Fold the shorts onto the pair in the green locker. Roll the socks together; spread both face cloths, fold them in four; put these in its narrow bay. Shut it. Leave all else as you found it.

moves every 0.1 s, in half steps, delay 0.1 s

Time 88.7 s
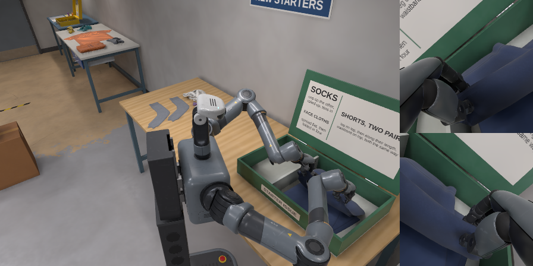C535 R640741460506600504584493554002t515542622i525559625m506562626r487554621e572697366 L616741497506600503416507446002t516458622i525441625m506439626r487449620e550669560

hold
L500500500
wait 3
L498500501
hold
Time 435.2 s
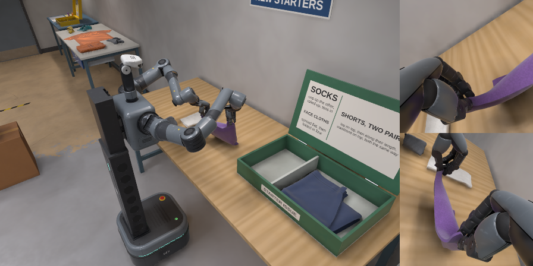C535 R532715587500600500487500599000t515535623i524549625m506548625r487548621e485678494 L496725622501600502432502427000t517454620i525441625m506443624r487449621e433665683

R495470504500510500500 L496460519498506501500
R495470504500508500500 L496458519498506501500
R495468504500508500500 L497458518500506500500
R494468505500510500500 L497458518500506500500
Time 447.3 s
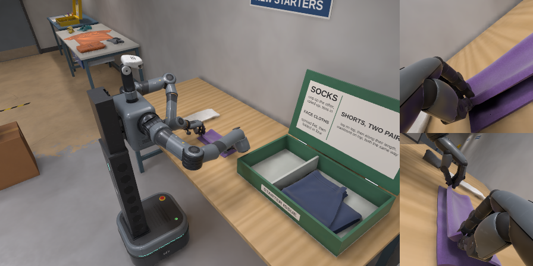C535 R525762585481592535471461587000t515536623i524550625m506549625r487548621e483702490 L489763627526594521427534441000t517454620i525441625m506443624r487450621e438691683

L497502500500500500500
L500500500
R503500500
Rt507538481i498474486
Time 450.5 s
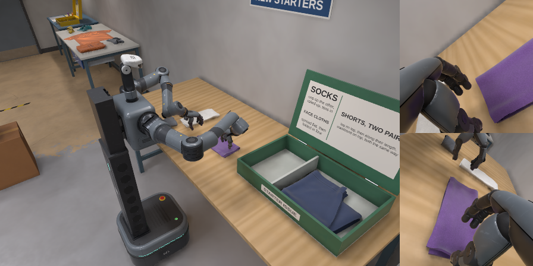C535 R526748582496600508459491591051t517513624i527580625m506581625r484581621e484690491 L482749633510599508422513439052t517487624i527419625m506419625r484419621e424683697

R480494535496492498500 L514488569495504504500
R480494538497494497500r500499500 L516490568497504505500t500499500r500501500
R478496539496494498500 L516492568498504504500
R480496541496492498500 L517492567497504503500t500499500
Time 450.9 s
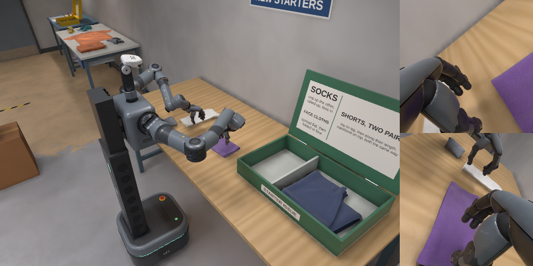C535 R522747589498600505454494589050t517513624i527580625m506580625r484580621e488694495 L485747648507600505419508441050t517486624i527420625m506420625r484420621e411680704

R478498542497492500500i500499500 L517496567495504504500m500501500
R476500543499492498500 L520498567497504505500
R476502543497494497500 L520498567498504504500e462488511
R478500545497494497500r500499500 L520500567497504503500r500501500e465488508
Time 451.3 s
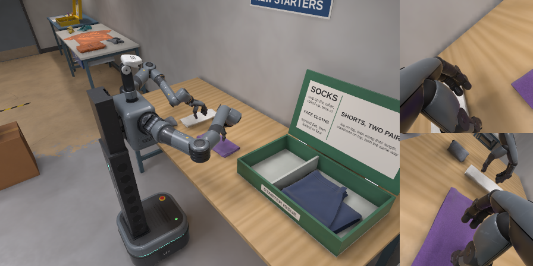C535 R518747599499600502449497586050t517514624i527579625m506580625r484580621e492699500 L489746662503600502417504444049t517486624i527420625m506421625r484420621e402678708

R476500546497494497500t500501500m500499500 L521500566497504503500i500501500
R475502548497494497500m500499500 L521504566498504504500
R473504549496494498500t500504500i500497500m500499500 L521506566498504504500t500499500m500501500
R473504549497494500500t500501500i500499500e522514539 L521506566497504503500
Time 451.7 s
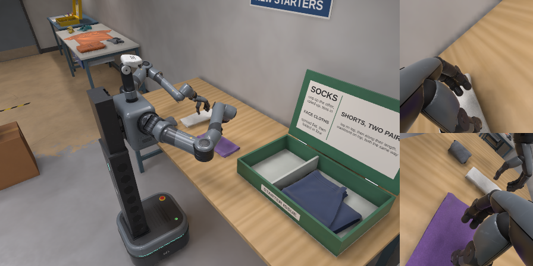C535 R512748609500600500445500584048t517515624i526579625m506579625r485579621e497704507 L494747676500600500416500446049t517486624i526421625m506421625r485421621e397677709

R473504549499494498500m500499500 L523506564497504503500
R473506549497494497500r500499500 L523508564497504503500r500501500
R472508550497494497500 L527508563498506504500i500501500
R471510553497494497500 L529512562498506504500e513500497
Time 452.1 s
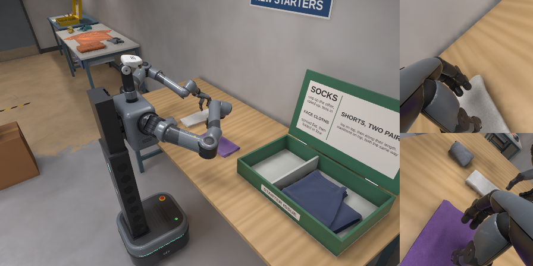C535 R507749619502600497442503581047t517515624i526578625m506578625r485579621e501707517 L499749689497600498414497450048t517485624i526421625m506421625r485421621e395678710

R470512554497494497500 L532514559498504504500t500499500e516502497
R471516553496494498500 L532518557498504501500e520506496
R473526549499494498500 L531530549498504501500
R475536542499496498500 L529540541500502503500
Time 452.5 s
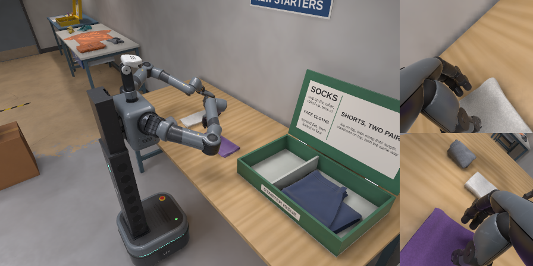C535 R501753630504600495438506578047t517515624i526578625m506578625r485578621e504711528 L506753701495600497412494453047t517484624i526422625m506421625r485422621e400680709

R480534530499498498500 L520536527500502503500
R489524517 L514524517
R492514509 L508514509
R494508505 L504508505
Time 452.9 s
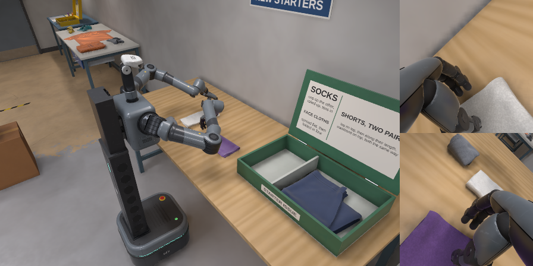C535 R498759635504600494437507578047t517515624i526578625m506578625r485578621e504714533 L510759706493600496412492454047t517484624i526422625m506421625r485422621e404683708

R498504504 L504504502500500500500
hold
R500500500
hold
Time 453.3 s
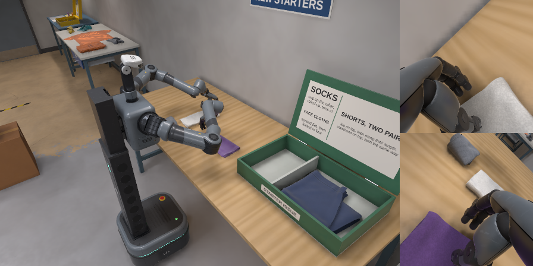C535 R498759636504600495437507578047t517515624i526578625m506578625r485578621e504715533 L511760706493600496412492454047t517484624i526422625m506421625r485422621e405684708

R499498498499500498500 L497498500
hold
R498502501t500499500i500501500m500501500r500501500 L501502502t500501500i500499500m500499500r500499500
R497508500500502500500 L503508503
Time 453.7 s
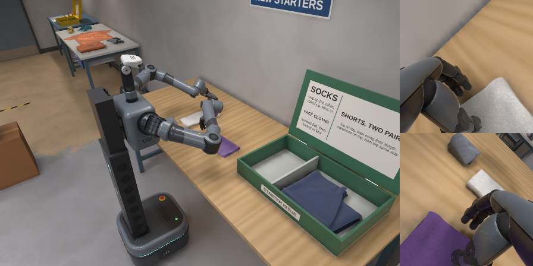C535 R498759636505600494437508578047t517515624i526578625m506578625r485578621e504715533 L510760706493600496412492454047t517484624i526422625m506421625r485421621e405684708

R496514498t500497500i500502500m500503500r500503500 L503514503500498500500t500503500i500497500m500498500r500497500
R495518497500504500500i500502500m500502500 L501518504502496499500i500498500m500498500
R496520498 L501520502
R499520498500502500500 L500520500
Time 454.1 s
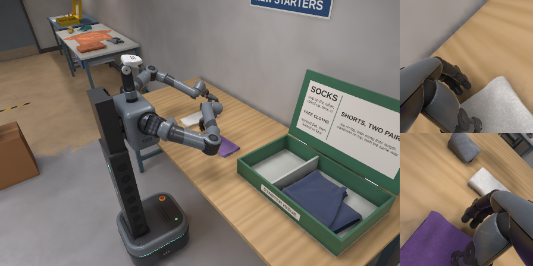C535 R497763635505600494439508579051t517513624i527580625m506581625r484581621e504716532 L511764707494600497413493452052t517487624i527419625m506419625r484419621e406686708

R499518498 L500518500
R500514500 L500514500
R500508500 L500510500
R500504500 L500506500
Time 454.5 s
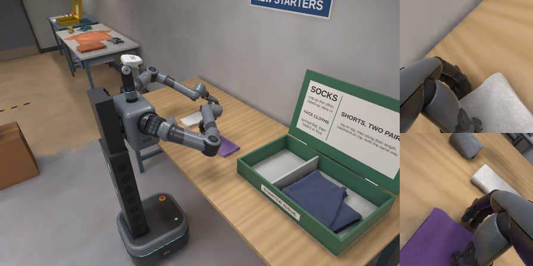C535 R497766635505600494439508579052t517512624i527581625m506581625r484581621e503717532 L511767707494600497412493452052t517487624i527419625m506419625r484419621e406687707

hold
R500502500
hold
hold
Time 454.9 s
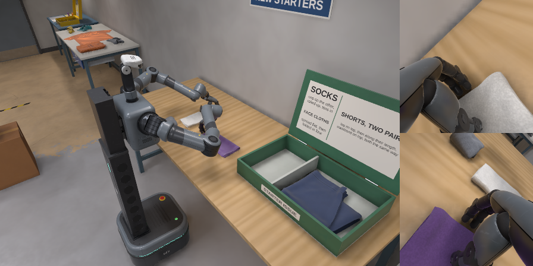C535 R497766635505600494439508579052t517512624i527581625m506581625r484581621e503718532 L511767707494600497413493452052t517487624i527419625m506419625r484419621e406688707

hold
hold
L500500500
hold
R500498497
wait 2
R500500500
hold
R500504500 L500502500
R500506500 L500506500
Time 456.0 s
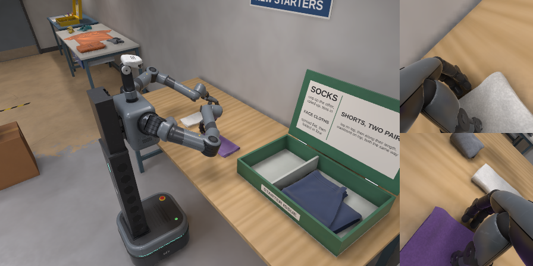C535 R497766635505600494439508579052t517512624i527581625m506581625r484581621e503718532 L511767707494600497413493452052t517487624i527419625m506419625r484419621e406688707

R500506500 L498508501
R500506500 L497506500
R500508500 L499506498
R500508500 L500508500
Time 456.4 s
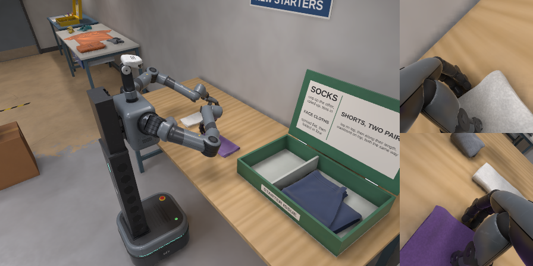C535 R497767635505600494439508579052t517512624i527581625m506581625r484581621e503718532 L511768707494600497413493452052t517487624i527419625m506419625r484419621e406689707

L500508500
hold
Rt500501500 L500508500t500501500
Ri500501500m500501500 Li500499500
L500510500
Rt500504500i500498500m500498500r500497500 Lt500497500i500502500m500503500r500503500
Rt500505500m500499500r501494500 Lt500494500i500503500m500502500r501506500
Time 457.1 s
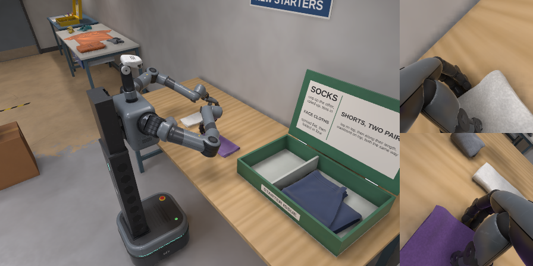C535 R497768635505600494439508579052t517512624i527580625m506581624r484581621e503718532 L511769707494600497413494452052t517487623i527420624m506420625r484419621e406689707

Rt501513499i499493500m500497500 L498510501498500501500t501485498i499508499m500504499
R502506499497500500500t502526495i499486498m500493499r500496500 L497510500498500504500t502470493i499517497m500508498r500504500
Rt504539488i498477495m500488497r500497500 Lt504458486i498524495m500513497r500504500
R500506500499500498500t504537486i498477494m500486497r501494500 L501508502t504465487i498520495m500513498r501506500
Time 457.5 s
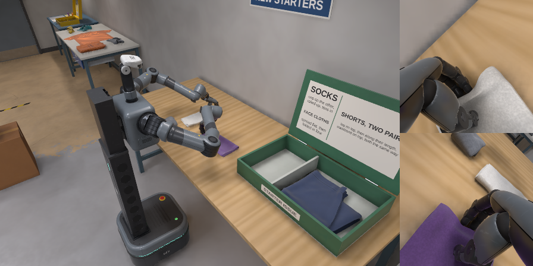C535 R497768635505600493440509579017t518536620i525566623m506573623r485575621e503718532 L510769707493600496413492452012t518461618i525436622m506429623r485426621e407689707

R498506501497500497500i499483495m500487497r501492500 L503506503498500501500t503479491i499515496m500511498r501508500
Rt502513495i499486496m500491499r501492500 L500504500498500504500t502486495i499513497m500509499r501508500
R500506500496500498500t502513495i499486496m500492499r501493500 L500506500497500505500t502487495r501507500
R500506500495500497500i499485496m500492499r501494500 L501508502497500505500m500507499r501506500
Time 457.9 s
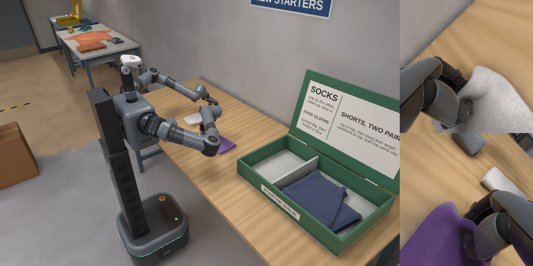C535 R497768635507599492440511579003t518544618i525563623m506565623r486565621e503718533 L511769707491599495413490452004t518457618i525438623m506435623r486435621e408689707

R500508500495500497500t502517493i499483495m500491498 L500510500497500505500t502484493i499515495m500509498r500505500
R500508500495500497500t503520491i498481494m500489497r500496500 L500510500498500507500t502483493i499515495r500504500
R500508500492500496500t503522489i498480492m500489496r500497500 L500510500496500508500t503479490i499518494m500510497
R500508500492498496500t503524488i498479492m500488496r500497500 L500510500495500507500t503476488i498520493m500511496r500502500
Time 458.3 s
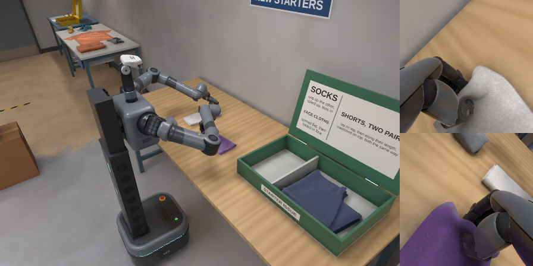C535 R497767635510599488440515579003t518543619i525562624m506564624r486560621e504717535 L511769707487599493413486452003t518457619i525438623m506437624r486440621e409688706

Rt503525487i498478491m500487495 L500512500497500505500t503475487i498521492m500512496r500502500
Rr500498500 Lt503474486i498522491r500502500
Rt504526486i498478491m500487495r500498500 L499510498m500512495r500502500
R502508499 Lt504473486m500512495r500502500
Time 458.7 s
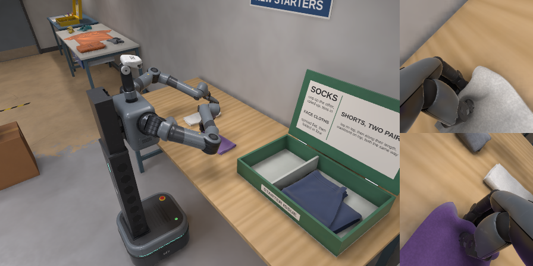C535 R497767635511599487440517578002t518544619i525562624m506563624r487557621e504717536 L511769707486599492414484452002t518457619i525438624m506438624r486442621e410688706

Li498523491
R502508499m500486495 Lt504473485
R502506499i498477490r500499499 Lm500513495r500502500
Lt504472485i498524490
Rt504527485m500486494r500499500
Lt504471484m500514494
Lr500501499
Ri498476490 L499510498i498525489
R503500497 L499504498
R505492496 L496496498r500501500
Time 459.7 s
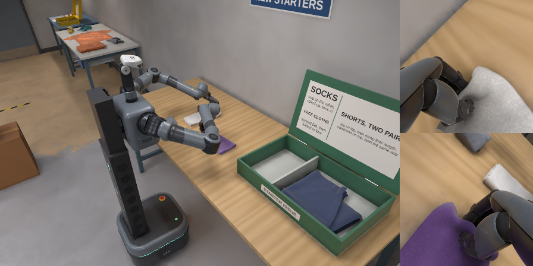C535 R496767635511599487440517578002t518543619i525561625m506563625r487556621e504717536 L511769707486599492414484452002t518457620i525438625m506439625r487445621e410688706

R506482495500502500500t504528485m500485494r500499500 L495482497
R505472493501502502500 L493468495
R504468492r500499500 L492464494502502499500
R505468490503500503500t504528484i498475489r500499500 L489466493503502497500
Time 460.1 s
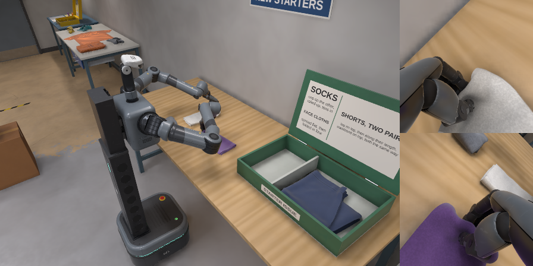C535 R498763634510599487441516579002t518544620i525562625m506563625r487555621e505714534 L510764706485599492414483453002t518457620i525438625m506439625r487445621e408685707

R509468489503500503500 L489468493503500497500
R511468488503500503500 L486468493502500496500
R510468487504500502500 L485468492502500496500
R511470485505500503500m500484493 L484468490502500496500
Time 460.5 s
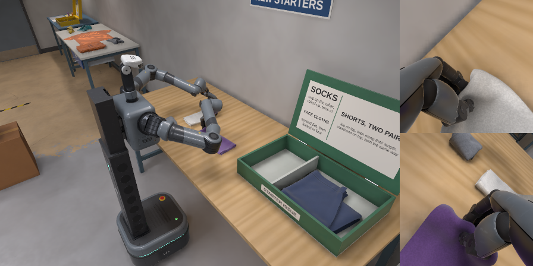C535 R499756632508599489441514579002t518544620i525562625m506563625r487555621e505712531 L507758705488599494413487453002t519456620i525438625m506438625r487445621e403682708

R513472484504500505500 L483470489502500496500
R514472483504500505500 L481474490503500495500
R516472481507500505500 L480474488503500495500e473482505
R514476480507500505500 L477474488503500495500e470482505
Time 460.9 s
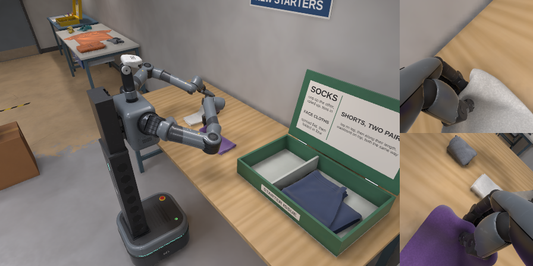C535 R502750628505600493440509580002t518544620i525562625m506563625r487555621e504710526 L503751703492600496413491452002t519456620i525438625m506438625r487445621e397679709

R516476479507500505500t504528484 L476476487504500492500e467486504
R516478476505500506500 L474480485504500492500
R518482475506500508500 L474482485505500493500
R521484475508500506500 L471484485505500493500
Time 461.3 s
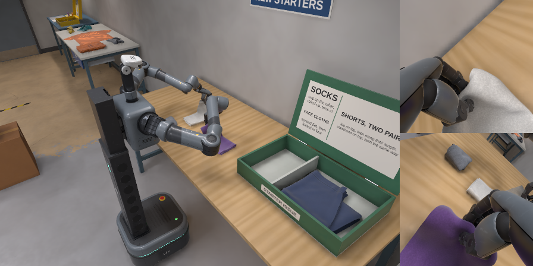C535 R505745624501600498440503580002t518544620i525562625m506563626r487555621e503708521 L498746700498600499412498452002t519456620i525438625m506438625r487445621e390677710

R522488473508500506500 L470488483505500490500
R521488472508498506500 L469490482505500490500
R522492471509500508500r500499500e488490471 L469492482505500490500r500501500
R521494472509500508500 L470494483504500492500
